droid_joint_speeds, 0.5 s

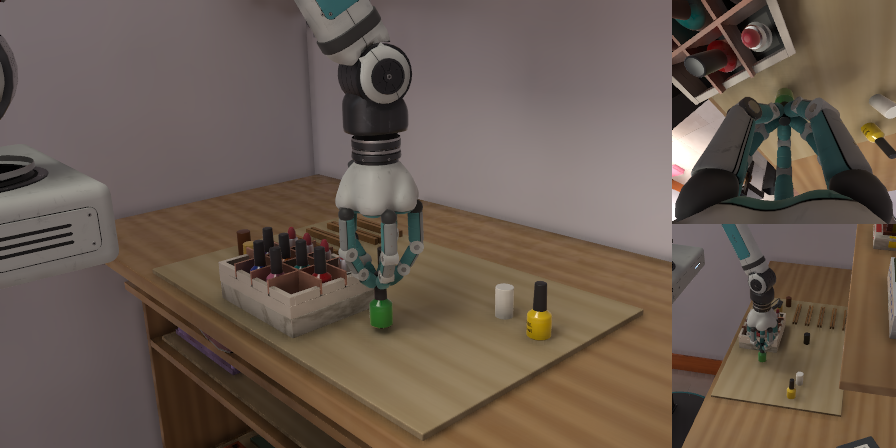R joints 15 28 122 0 31 62, 486 -111 947, 0 0 -100, 22 -98 0, 11, tips 0 -14 146, 13 -5 146, 8 11 146, -7 11 146, -12 -4 146. Torso joints 766. Base. Camera -30 -738 1270, 56 78 -30, 80 -59 -5

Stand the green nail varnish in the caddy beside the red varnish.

[-0.18, -0.51, 0.30, -0.01, 0.21, -0.16, 1.00, 0.000, 0.003, -0.002, -0.003, 0.002, -0.004, -0.001, -0.002, -0.002, 0.000, -0.002, -0.002, 0.004, 0.002, -0.003, 0.000, 0.000, 0.000, 0.000]
